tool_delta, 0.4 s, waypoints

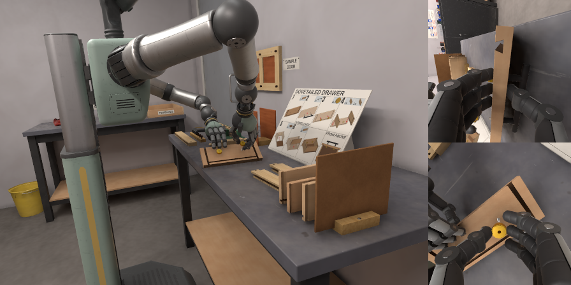R 96 256 1088, -3 84 53, 91 24 -33, 18, tips 0 -19 146, 23 14 147, 0 17 147, -23 14 147. L 0 285 1130, 16 50 -85, -9 87 49, 12, tips 0 16 144, 23 -14 146, 0 -14 146, -23 -14 146. Base. Camera 1141, -2 22 97, 100 7 0

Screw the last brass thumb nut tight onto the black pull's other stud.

R500500505500500500485t500502500i500500500m500496499r500500500 L500500500500500500488t500477488i500513495m500511496r500513495 B500500500
